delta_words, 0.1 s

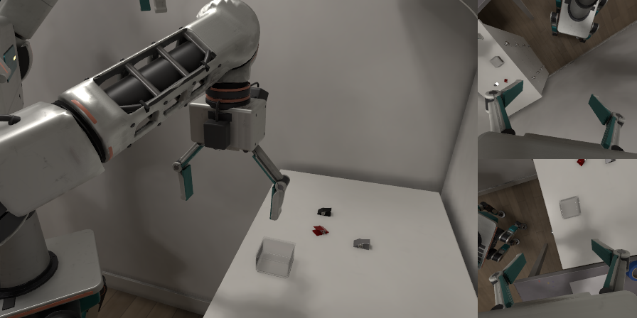R -16 309 481, 0 100 2, 93 1 -36, 144. L -204 26 887, 5 100 2, -44 0 90, 144. Camera 485, 0 42 91, 100 0 0

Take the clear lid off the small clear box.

R right 3 up 1 away 9 ccw 2 tipright 1 L right 0
